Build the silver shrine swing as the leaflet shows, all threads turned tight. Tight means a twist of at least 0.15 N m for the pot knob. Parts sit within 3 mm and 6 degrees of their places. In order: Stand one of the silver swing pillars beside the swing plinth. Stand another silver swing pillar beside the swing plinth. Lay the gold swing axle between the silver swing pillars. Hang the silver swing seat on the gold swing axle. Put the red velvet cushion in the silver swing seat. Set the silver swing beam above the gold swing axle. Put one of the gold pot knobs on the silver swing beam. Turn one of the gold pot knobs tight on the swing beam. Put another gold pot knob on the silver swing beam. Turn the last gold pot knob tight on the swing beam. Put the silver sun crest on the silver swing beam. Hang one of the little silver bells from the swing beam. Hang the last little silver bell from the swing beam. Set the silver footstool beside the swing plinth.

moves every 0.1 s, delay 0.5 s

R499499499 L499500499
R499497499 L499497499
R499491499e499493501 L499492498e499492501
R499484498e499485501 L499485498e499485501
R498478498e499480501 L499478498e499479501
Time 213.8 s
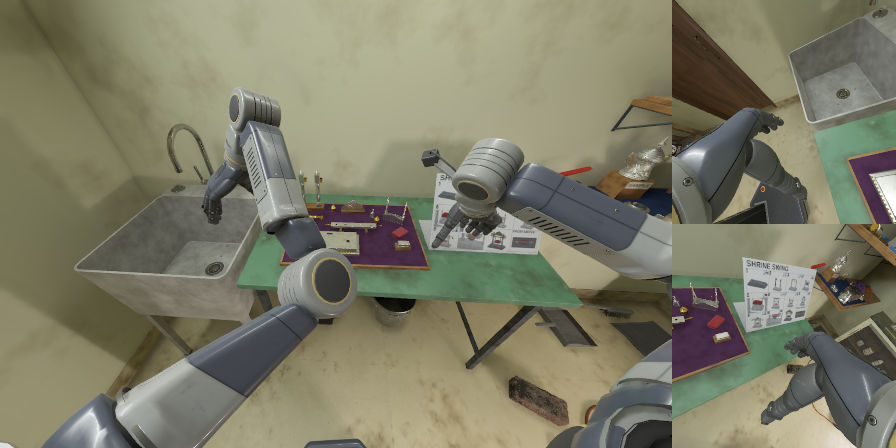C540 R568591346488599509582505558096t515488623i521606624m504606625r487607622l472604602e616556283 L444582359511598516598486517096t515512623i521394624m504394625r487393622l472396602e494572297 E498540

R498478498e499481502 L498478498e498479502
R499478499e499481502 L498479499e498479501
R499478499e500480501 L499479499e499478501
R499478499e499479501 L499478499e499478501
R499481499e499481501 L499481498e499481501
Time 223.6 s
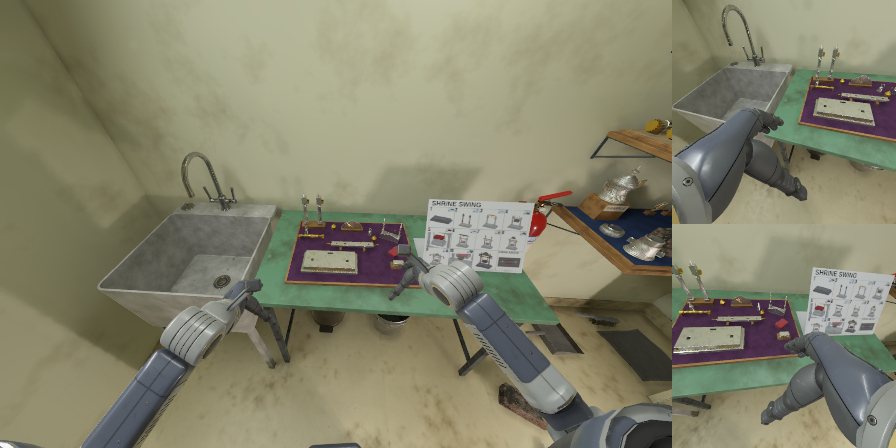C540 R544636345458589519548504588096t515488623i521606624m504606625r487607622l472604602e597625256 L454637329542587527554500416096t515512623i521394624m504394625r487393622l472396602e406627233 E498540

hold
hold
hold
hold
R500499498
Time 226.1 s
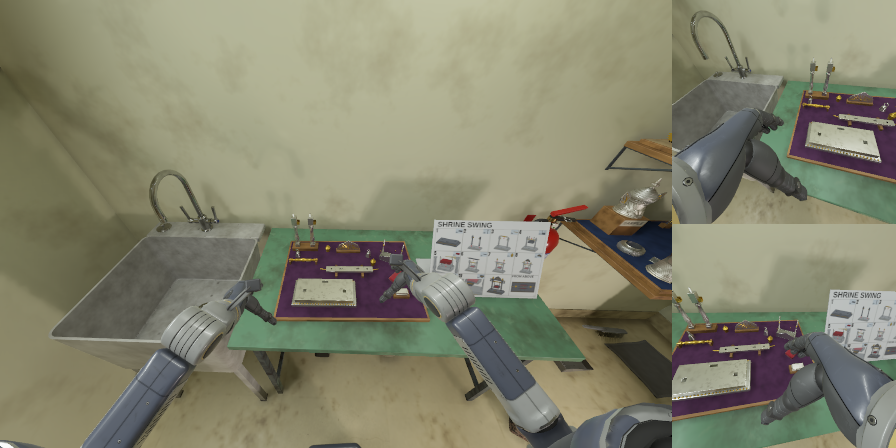C540 R539637345456587523546500589096t515488623i521606624m504606625r487607622l472604602e593629257 L454637329542587527554500416096t515512623i521394624m504394625r487393622l472396602e406627237 E498540

B551500493
R500499498 B547500493
B542500494
B537500495
B531500496
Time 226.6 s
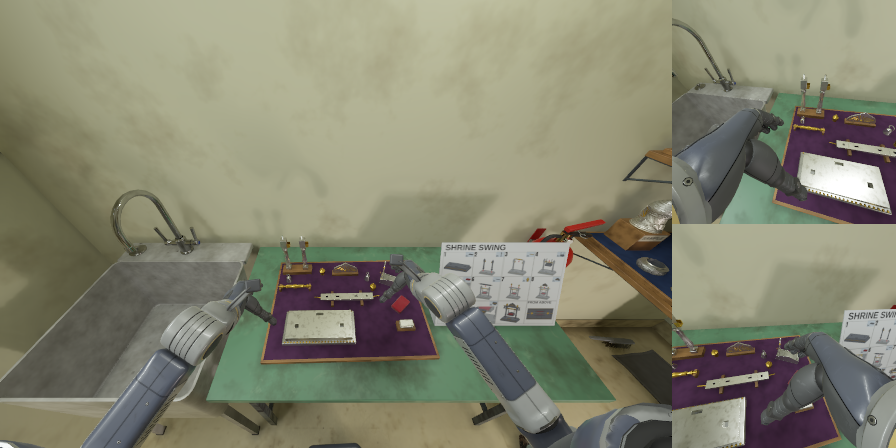C540 R539637345456587522546500589096t515488623i521606624m504606625r487607622l472604602e593629256 L454637328542587527554500416096t515512623i521394624m504394625r487393622l472396602e406627236 E498540

B525500497
B518500497
B511500498
hold
hold
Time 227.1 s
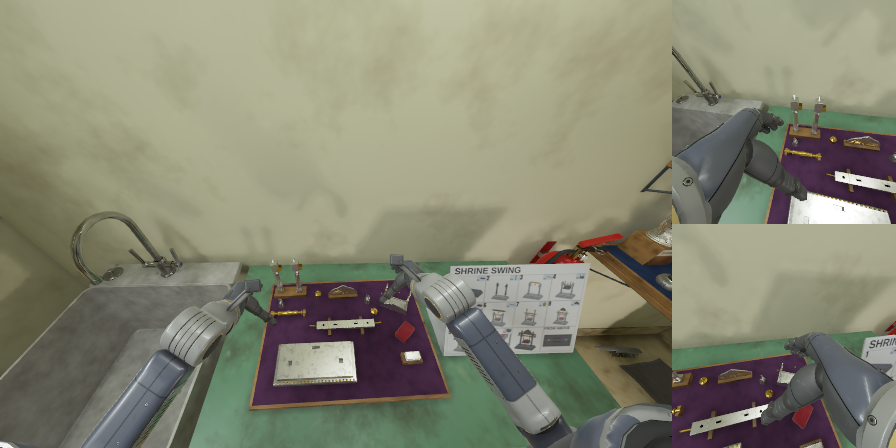C540 R539637344456587522546500589096t515488623i521606624m504606625r487607622l472604602e593629254 L454637328542587527554500416096t515512623i521394624m504394625r487393622l472396602e406627234 E498540

hold
hold
hold
hold
hold
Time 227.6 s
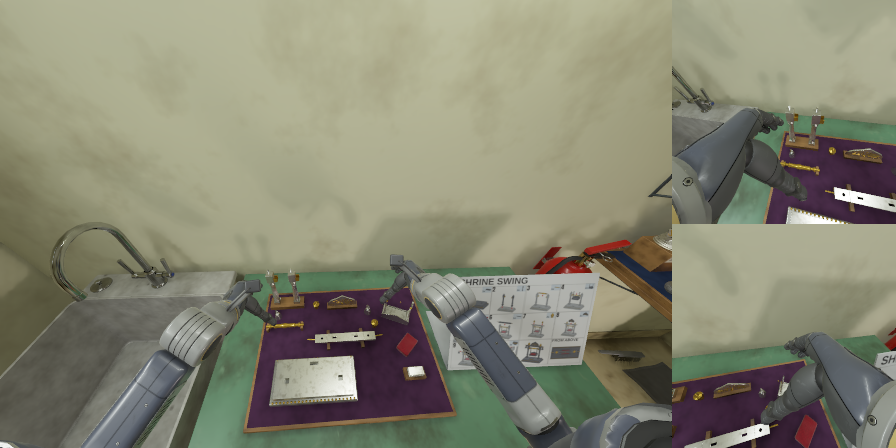C540 R539637344456587522546500589096t515488623i521606624m504606625r487607622l472604602e593629252 L454637328542587527554500416096t515512623i521394624m504394625r487393622l472396602e406627232 E498540

hold
hold
hold
E499502
E496519
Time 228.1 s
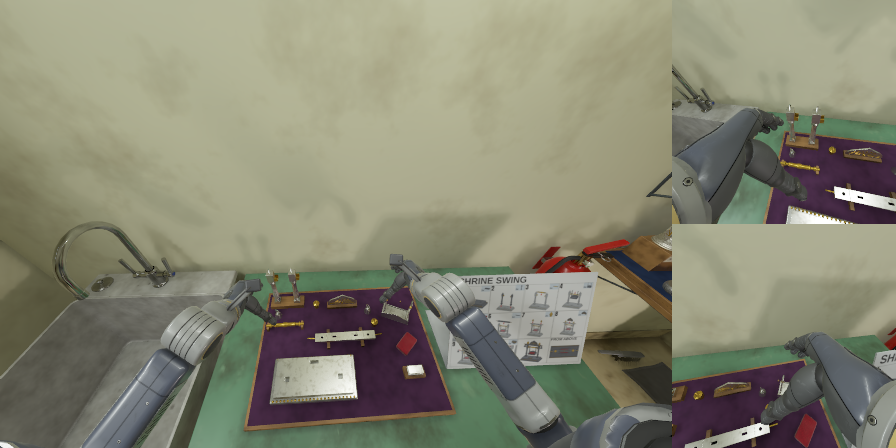C540 R539637345456587522546500589096t515488623i521606624m504606625r487607622l472604602e593629253 L454637329542587527554500416096t515512623i521394624m504394625r487393622l472396602e406627233 E498540

E489547
E482576
E479591
E480585
E486559
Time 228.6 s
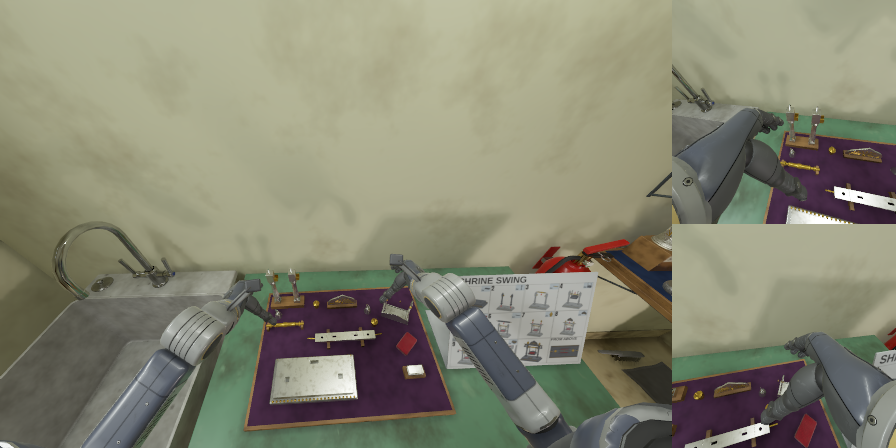C541 R539637345456587522546500589096t515488623i521606624m504606625r487607622l472604602e592629254 L454637329542587527554500416096t515512623i521394624m504394625r487393622l472396602e406627233 E497540

hold
hold
hold
hold
hold
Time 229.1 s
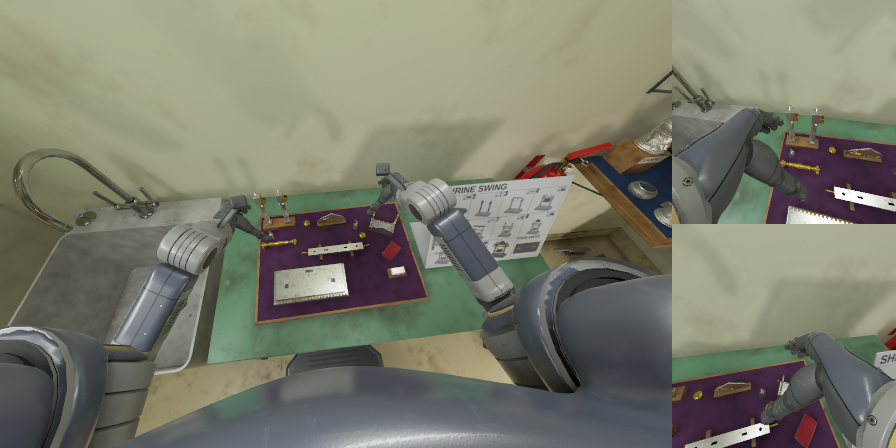C564 R528629352454587518537500593096t515488623i521606624m504606625r487607622l472604602e590621266 L445629328539587531562500421096t515512623i521394624m504394625r487393622l472396602e406619229 E492563

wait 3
Ri501500500m501500500r500484501l500495502
Ri502500500r500456492l502471507
Rm502500500r502437465l506442492
Ri502500500r503450448l507440464
Rr503476456l505464455
Rr501496478l501492466
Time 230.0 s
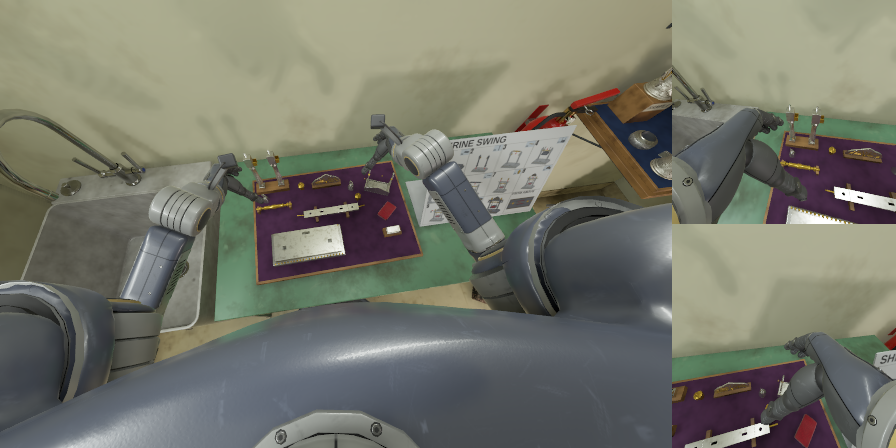C568 R526628354454587518536500593096t515488623i521606624m504606625r487604622l472603603e589620269 L443628328538587531563500422096t515512623i521394624m504394625r487393622l472396602e406618229 E491567

Rl500501488
Rt500502501i500496501m500498500r500501496l501501494
R494500500500499501500t500510501i500486501m500489500 L499505496500502500500
R486501501500497501500t500511501i500486501m500488500l500500497 L498512493500505501500
R475501503500494502500t500514501i500488500m500488500r500500499 L497521490500509501500e485485479
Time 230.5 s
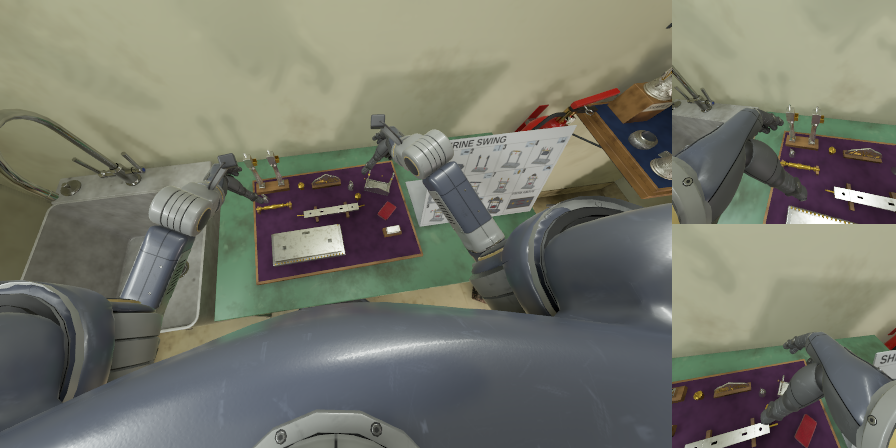C568 R526628354454587518536500593096t515488623i524605624m506606625r490539571l478538566e589620269 L443628328538587531563500422096t515512623i521394624m504394625r487393622l472396602e406618229 E491567

R466502506501492503500t500512500i500490500m500488500 L495530486499512502500e471470477
R457503507501490503500t500513500i500489500m500488500 L493538482499514502500e460455481
R451504508501488504500t500512500i500489500m500488500 L492543479499516502500e464455486
R449504508501488504500t500511500i500495500m500488500 L492543478498517502500
R450503508501488504500t500509499i500497499m500496499r500500499l500500499e486490532 L494539480499516502500
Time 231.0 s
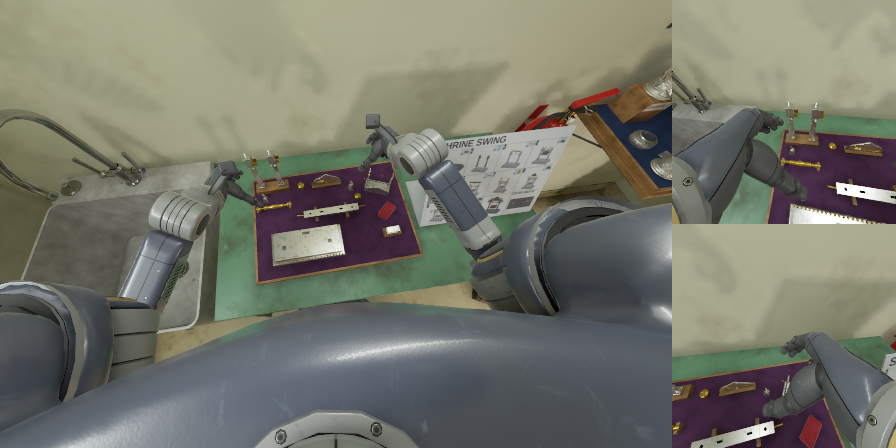C568 R520628355451586515531501595078t515499624i524591626m506595625r490540567l479539560e588619273 L442633326540587528557501418096t515512623i521394624m504394625r487393622l472396602e403614223 E491567

R450503508501488505500t500499500i500498500m500499500l501500500e485488532 L496532484500513502500
R450503509501488505500t500501500m500498500e481488531 L497525487499510502500
R452503509501489505500t501516497i499490499m500489498r500500498l500500499e479488529 L498517491499507501500
R455503508501490504500t500501500i500499500m500499500r500500501l499500500 L499510494500505500500
R463502506501491503500t500499500i501500500m501500500r500500501l500500501 L500506496500503501500
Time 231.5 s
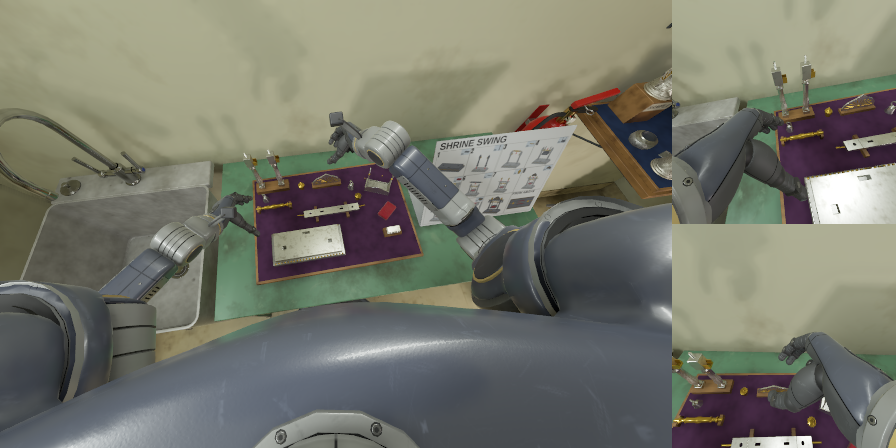C568 R493630359444583504509501600046t515517624i524578625m506577625r490540566l479539560e582616289 L439656315542590514530500405096t515512623i521394624m504394625r487393622l472396602e387594216 E491567

R472501504500493503500i501504500m500504501l500500501 L500504497
R482501503500496502500i500501500 L501501498500501500500
R489501502501497502500
R494499501
R497500500500499501500
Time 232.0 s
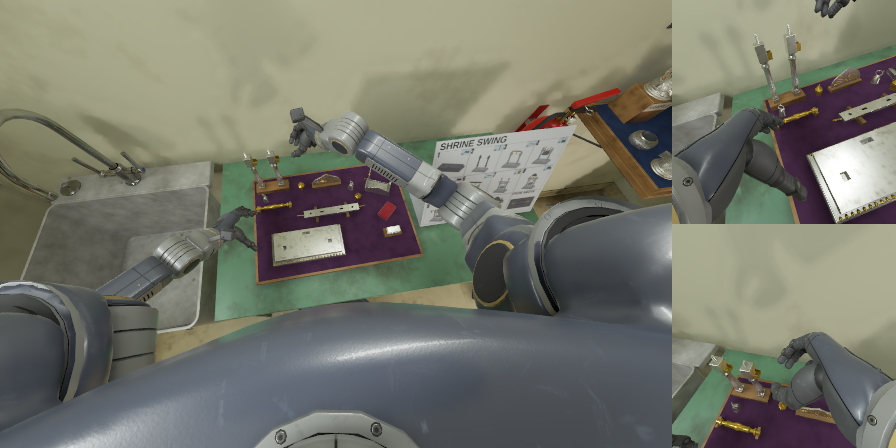C568 R467632363438578492488501599038t515521624i524574625m506575625r490540566l478539559e570609304 L437665310541591507518500402096t515512623i521394624m504394625r487393622l472396602e383588219 E491567

hold
hold
R501499499
hold
hold
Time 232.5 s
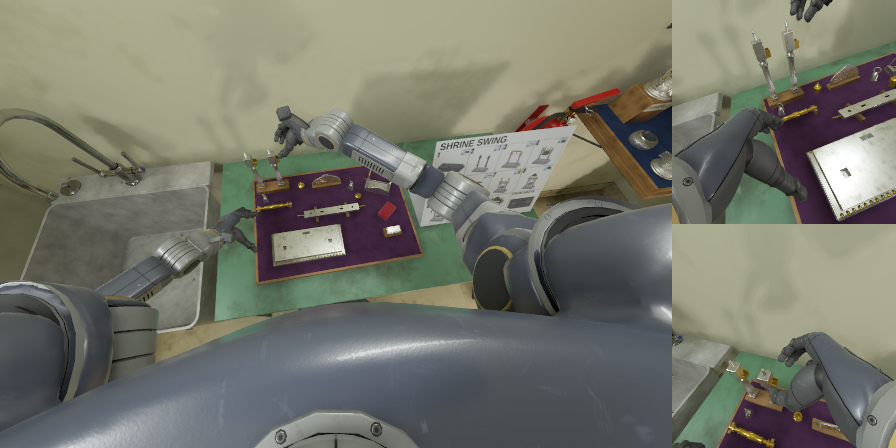C568 R460632364437576489483500598042t515518624i524575625m506575625r490540566l478539560e566607307 L437666310542591507517500401096t515512623i521394624m504394625r487393622l472396602e383588219 E491567

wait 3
R502500499 L502499498
hold
R502499499
hold
hold
R497504499
R494508498
R491511497e493499502
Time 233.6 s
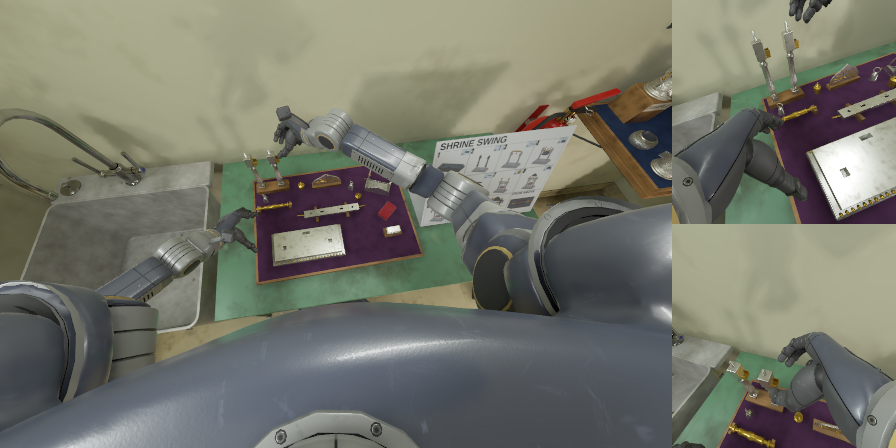C568 R460633364436576489482500598042t515518624i524575625m506575625r490540566l478539560e566607307 L438666310542591507517500401096t515512623i521394624m504394625r487393622l472396602e383588219 E491567

R490512497
R491512498500499499500
R491511497
R494507498
R497505498
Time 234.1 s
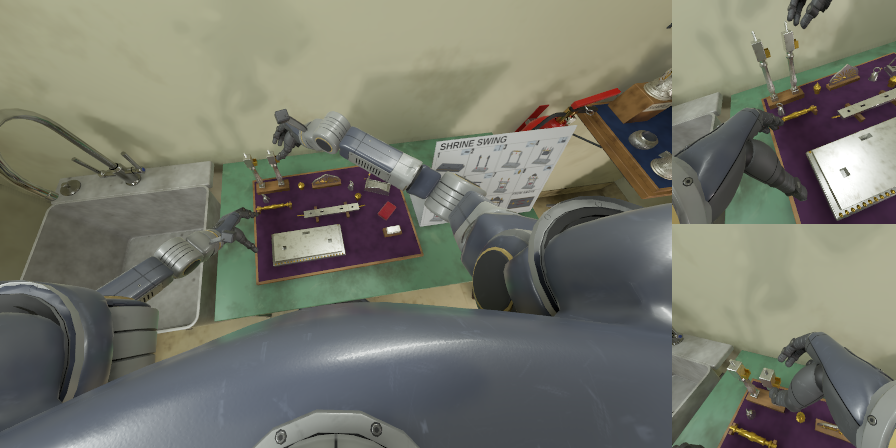C568 R457636364436576488482500598042t515518624i524575625m506575625r490540566l478539560e564607308 L438666310542591507517500401096t515512623i521394624m504394625r487393622l472396602e383588219 E491567

R498503499
R499502499
hold
hold
hold
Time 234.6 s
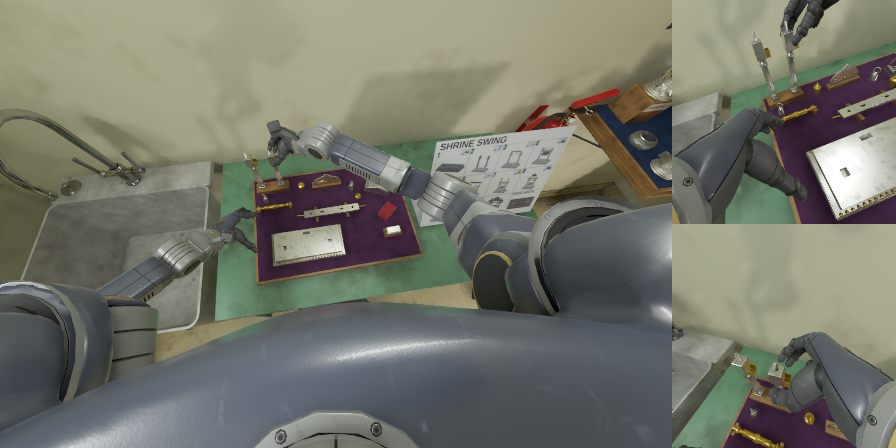C568 R453641363437577488481501598042t515518624i524575625m506575625r490540566l478539560e561608308 L438666310542591507517500401096t515512623i521394624m504394625r487393622l472396602e383588219 E491567

Rt500505500i500495500m500496500
hold
Rm500496500
Rt500504500i500495500m500496500
Rt500503500m500496500
Rt500503500i500495500m500496500
Rt500503500i500495500m500496500
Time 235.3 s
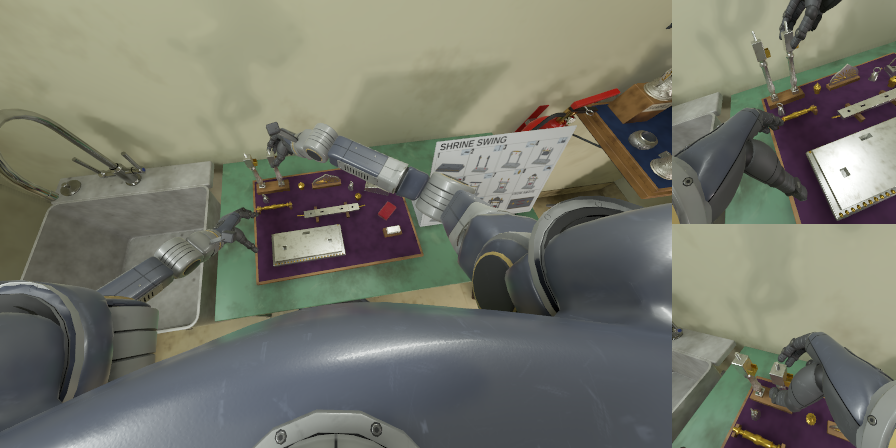C568 R452642363437577488482501598038t515520624i524573625m506574625r490540566l478539560e560608308 L438666310542591507517500401096t515512623i521394624m504394625r487393622l472396602e383588219 E491567

Rt500504500i500495500m500496500
Ri500495500m500496500
Rt500504500i500495500m500496500
Rt500499500i500499500m500496500
Ri500501500m500495500
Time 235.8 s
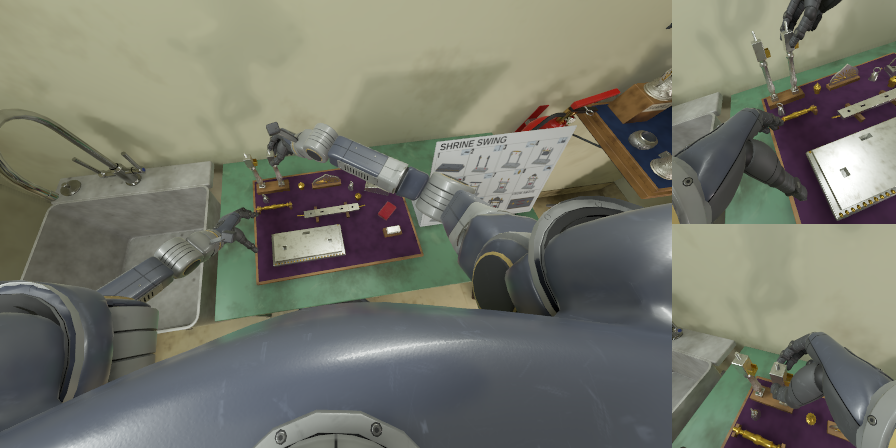C568 R452642363437577488482501598026t515525624i524566625m506568625r490540566l478539560e560608308 L438666310542591507517500401096t515512623i521394624m504394625r487393622l472396602e383588219 E491567

Rt500505499i499497499m500499499
Rt501513497i499493498m500498498r500500498l501500498
Rt501520495i499490497m500496497r500500497l501500497
Rm500493497
Ri498490497r500500497l501500497
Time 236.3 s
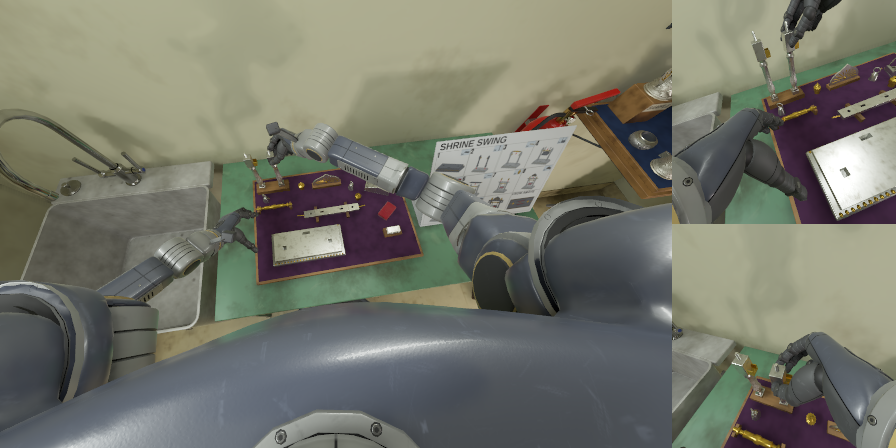C568 R452642363437577488482501598020t515527625i524562626m506562625r490540566l478539560e560608308 L438666310542591507517500401096t515512623i521394624m504394625r487393622l472396602e383588219 E491567

Rr500500497
R501495499l500500498
R501489499r500500497l500500498
R501481497
R502477492t502517495r500500497l500501498
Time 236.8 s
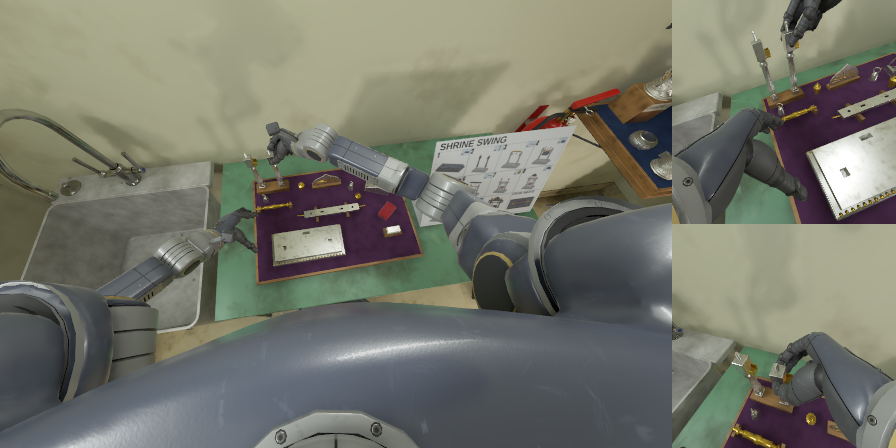C568 R452642363437577488482501598017t515530624i524561625m506562625r490540564l479539557e560608308 L438666310542591507517500401096t515512623i521394624m504394625r487393622l472396602e383588219 E491567

R505477480501501500500
R507481465e511509489
R508485454t503517495r499501498l500501498e512512485
R508487449e509515481
R508490448e506517478
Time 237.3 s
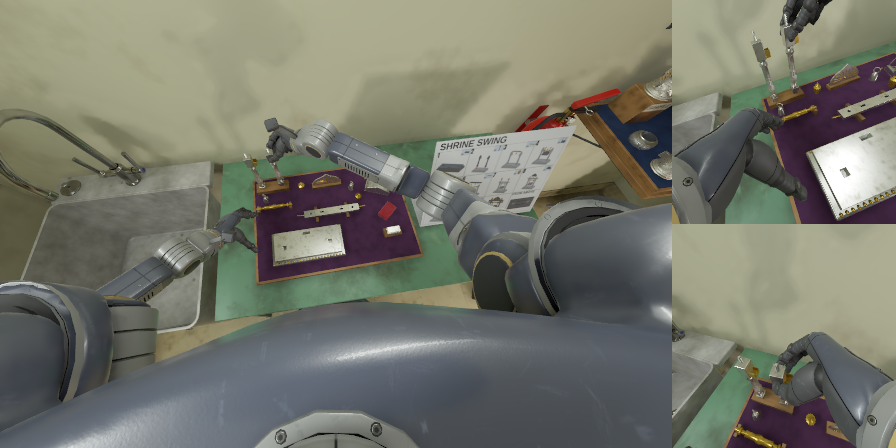C568 R452637362437577488482501598017t515529624i523561626m506562625r491540560l479539554e561607308 L438666310542591507517500401096t515512623i521394624m504394625r487393622l472396602e383588219 E491567

R507493447r500502499l500501499e504517476
R506496447e502517474
R506499447e501517471
R506502447e501517468
R507504450e502516466
